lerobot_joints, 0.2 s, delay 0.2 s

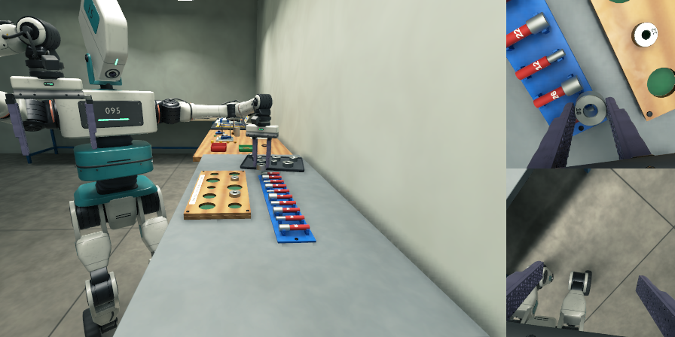R joints 120 37 -91 98 116 -103 64, 420 -160 226, 0 0 -100, 0 -100 0, 128. L joints 72 85 -61 97 -90 102 -38, 387 508 75, 0 0 -100, -76 -64 0, 42. Torso joints 335. Base. Camera 1215 -134 367, -78 56 -29, 58 81 2
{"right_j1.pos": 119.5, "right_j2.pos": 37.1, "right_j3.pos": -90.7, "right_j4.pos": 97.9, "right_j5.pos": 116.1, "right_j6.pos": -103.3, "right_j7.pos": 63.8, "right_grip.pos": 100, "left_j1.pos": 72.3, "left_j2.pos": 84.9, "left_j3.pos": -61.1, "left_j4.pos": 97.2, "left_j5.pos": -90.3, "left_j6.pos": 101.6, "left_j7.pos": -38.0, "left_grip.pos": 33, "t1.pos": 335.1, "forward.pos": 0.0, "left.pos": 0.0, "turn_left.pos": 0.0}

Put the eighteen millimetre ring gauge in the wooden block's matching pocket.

{"right_j1.pos": 119.5, "right_j2.pos": 37.2, "right_j3.pos": -90.7, "right_j4.pos": 98.0, "right_j5.pos": 116.1, "right_j6.pos": -103.2, "right_j7.pos": 63.7, "right_grip.pos": 100, "left_j1.pos": 74.7, "left_j2.pos": 69.0, "left_j3.pos": -60.4, "left_j4.pos": 94.4, "left_j5.pos": -94.5, "left_j6.pos": 105.6, "left_j7.pos": -26.5, "left_grip.pos": 26, "t1.pos": 335.2, "forward.pos": 0.0, "left.pos": 0.0, "turn_left.pos": 0.0}
